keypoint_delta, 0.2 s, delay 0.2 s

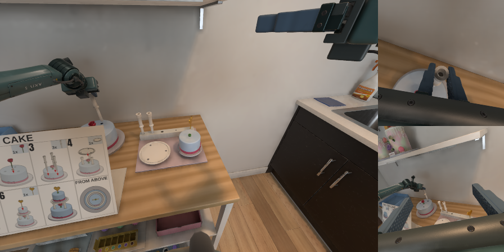R 156 7 294, -65 7 75, 76 4 65, 110. L -446 275 613, -25 68 69, 94 1 33, 22. Base. Camera 528, 0 59 80, 100 0 0

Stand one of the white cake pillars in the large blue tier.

R500500500 L491520502479501492520501506 B500500500
